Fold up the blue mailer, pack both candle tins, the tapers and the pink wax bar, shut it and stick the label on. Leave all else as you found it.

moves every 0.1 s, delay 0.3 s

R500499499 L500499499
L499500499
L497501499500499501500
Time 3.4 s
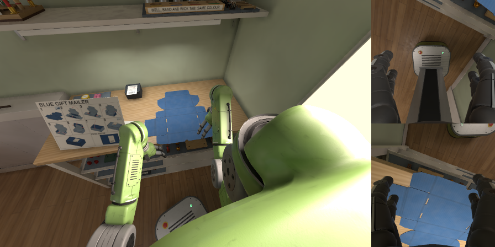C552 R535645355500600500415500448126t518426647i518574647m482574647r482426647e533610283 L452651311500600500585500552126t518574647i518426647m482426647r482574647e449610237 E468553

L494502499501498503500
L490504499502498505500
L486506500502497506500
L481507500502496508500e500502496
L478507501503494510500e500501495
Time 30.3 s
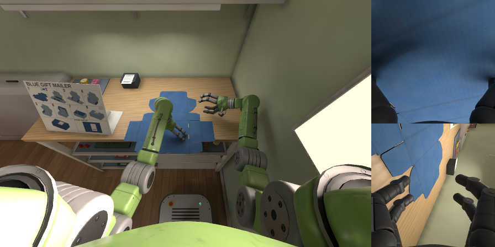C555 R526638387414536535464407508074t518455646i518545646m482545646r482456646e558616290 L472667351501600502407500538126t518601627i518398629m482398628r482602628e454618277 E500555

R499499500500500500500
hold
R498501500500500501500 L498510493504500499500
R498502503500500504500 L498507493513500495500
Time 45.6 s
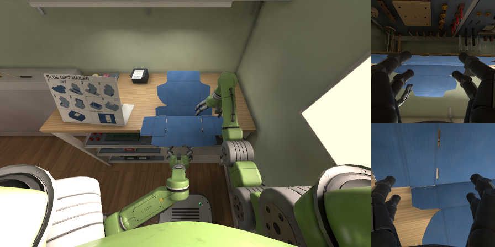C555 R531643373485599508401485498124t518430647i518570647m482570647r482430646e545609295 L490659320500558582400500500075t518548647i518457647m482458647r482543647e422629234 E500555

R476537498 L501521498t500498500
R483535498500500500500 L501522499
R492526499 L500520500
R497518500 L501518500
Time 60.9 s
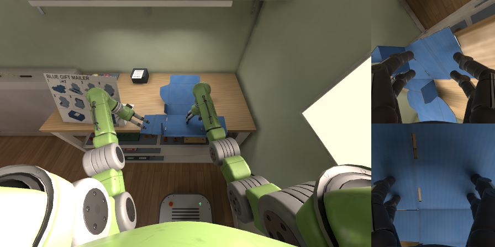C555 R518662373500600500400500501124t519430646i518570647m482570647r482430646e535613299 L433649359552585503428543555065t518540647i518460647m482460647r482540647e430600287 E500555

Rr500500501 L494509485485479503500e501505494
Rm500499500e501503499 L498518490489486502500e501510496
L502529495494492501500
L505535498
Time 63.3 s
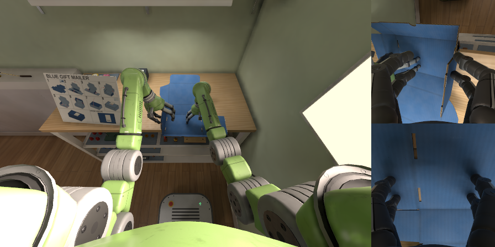C555 R518662373500600500400500501124t518430647i518570647m482570647r482430647e535611299 L473628353534594499406534503064t518540647i518460647m482460647r482540646e448597282 E500555

L490482498511500500500
Rt500501500 L495492499505500500500r500501501
hold
Lr500502500
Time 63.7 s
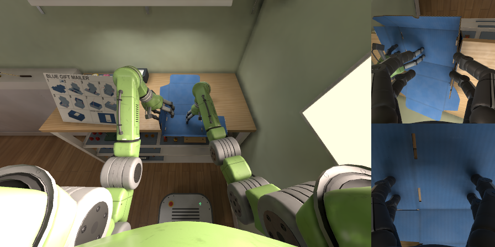C555 R518662373500600500400500501124t518430647i518570646m482570647r482430647e535611299 L470619353534592517406533509065t518541647i518460647m482460647r482538646e448600277 E500555

Ri500497501m500499500
Rr500501500
R503500497t500506500i500493500m500494500r500506500 L501503511496500507500
R505488497t500512500i500488500m500488500r500511500 L501507529490498517500e513484543
R508476497500498500500i500488500m500487500r500512500e503497500 L503509540487498523500e520473555
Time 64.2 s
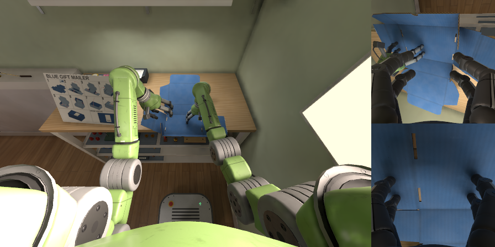C555 R518662373500600500400500501124t518430647i518570646m482570647r482430647e535611299 L470618353535592519406533510065t518541647i518460647m482460647r482539647e448601276 E500555

R511469497501495500500t500508500i500488500m500488500r500511500e504497502 L505510541487497524500
R517469489501488499500t500505500i500488500m500488500r500511500 L510513529491498518500
R524466480501478498500t500504500i500488500m500488500r500512500e504497495 L516514516497499510500e517496522
R530466473501471498500t500505500i500488500m500488500r500511500 L520518506
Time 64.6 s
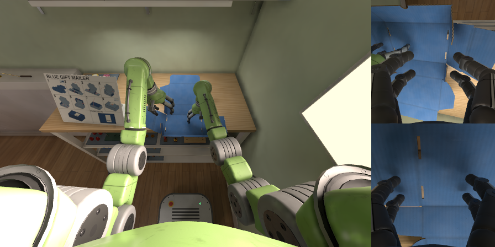C555 R520658372500600500400500500103t518440647i518560647m482560647r482440647e535610298 L469622362517598508401516505065t518541647i518460647m482460647r482540646e452595289 E500555

R532466472502468498500t500507500i500495500m500495500r500511500 L522518503
R532467472502468497500t500509500i500495500m500495500r500505500 L522519505
R532469474502468497500t500509500i500496500m500496500r500504500 L522520506
R530478477502469500500t500501500i500499500m500499500r500501500 L517524505
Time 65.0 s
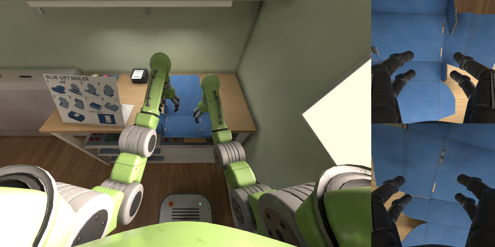C555 R528646365502600502404502473084t518446647i518546647m482546646r482453647e538611292 L474629370500600499400500503065t518541647i518460647m482460647r482540646e459591299 E500555

R526492479502470506500t500508499i500482498m500482498r500519497e516493475 L510529503e503509500
R523504481503471511500t500501500i500499500m500499500r500501500 L504534501e500513498
R521511483504472513500t500504500 L501535499
R519516484504473514500t500501500m500507501 L499537498
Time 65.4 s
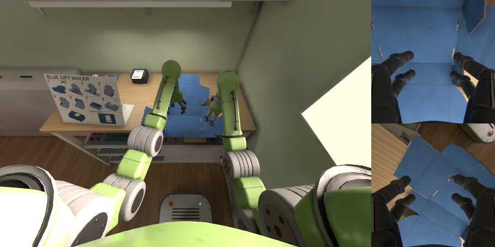C555 R541634356501600508424506435070t518456647i518541647m482541647r482459647e544605281 L483637373499600500400499503065t518541647i518460647m482460647r482540646e463596302 E500555

R517514486503473514500 L499533500
R514518487503475513500i500501500e512503494 L499531499
R509522489503479511500e508503495 L499523499
R504525490503482510500e506505495 L499516498
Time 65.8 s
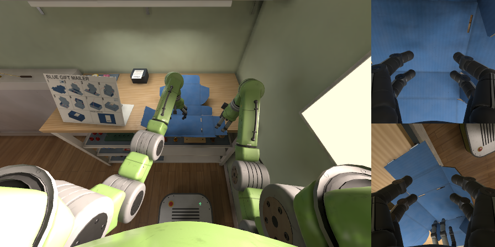C555 R549637349481598510456500410064t518459647i518539647m482539647r482461647e550608274 L484651374500600500400500503065t518541647i518460647m482460647r482540646e463602301 E500555

R502526490502483509500e505506498 L499514498
R501520492502488507500 L500510498
R501510497501494503500 L499509498
R500502501
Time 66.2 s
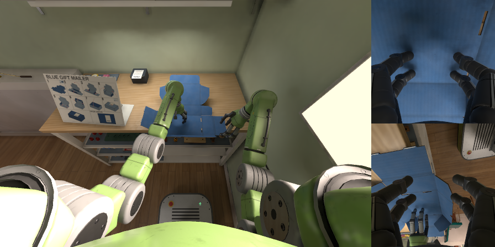C555 R552645344462592505486499401064t518460646i518540647m482540647r482460647e554610271 L484661374500600500400500503065t518541647i518460647m482460647r482540646e463607300 E500555

Lt501499499
hold
Lt501498500r500500501
Lt500499500i500498501m500498500
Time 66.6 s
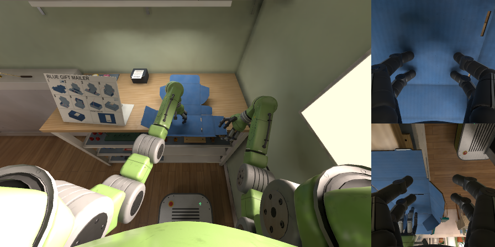C555 R553650343456590501497500400064t518460646i518540647m482540647r482460647e555611272 L484662375500600501400500503064t518541647i518461646m482461646r482540646e463608301 E500555

R499501502
Lt499500500
hold
Lm500498501
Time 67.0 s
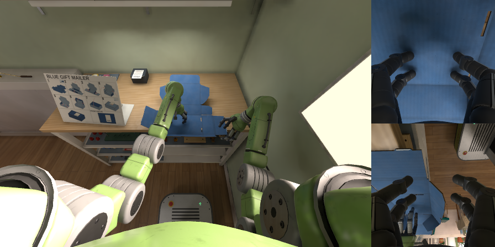C555 R553650343456590501497500400064t518460646i518540647m482540647r482460647e555611272 L484662375500600501400500503063t519540646i518461646m482461646r482540646e463608301 E500555

Li500498502
R498502500
R492514499500500501500e497504495
R484525497500501502500 Li500497501
R473522498500501505500 Lr500500501
